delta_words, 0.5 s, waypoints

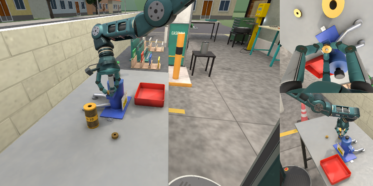R -130 324 591, 0 100 0, -36 0 93, 25, tips 0 -20 152, 19 11 153, -17 10 153. Base. Camera 461, 0 49 87, 100 -1 0

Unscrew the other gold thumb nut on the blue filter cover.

R near 1 tipaway 0 open 11t500494500i503502499m494504499 B500500501
